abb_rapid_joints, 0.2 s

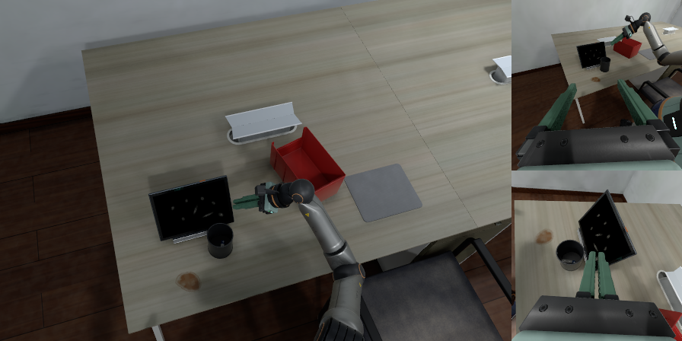R joints 2 51 41 104 -107 88 -37, 444 -503 198, 72 19 -66, 41 -89 18, 5. L joints 50 40 -15 131 -87 76 8, 373 63 348, 29 -87 -40, -92 -36 12, 80. Torso joints 266. Camera 176 49 1372, 20 -49 -85, -89 -46 6
T_ROB_R: MoveAbsJ [1.9,51.4,40.6,103.8,-107.1,88.0,-36.8], vmax, fine, tool0;
T_ROB_R: g_MoveTo 4.7;
T_ROB_L: MoveAbsJ [50.0,40.3,-15.0,131.4,-86.8,76.4,8.3], vmax, fine, tool0;
T_ROB_L: g_MoveTo 80.0;
Set_torso [265.6];

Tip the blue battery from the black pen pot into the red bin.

T_ROB_R: MoveAbsJ [-0.6,48.6,42.3,106.0,-106.9,89.1,-33.9], vmax, fine, tool0;
T_ROB_R: g_MoveTo 28.0;
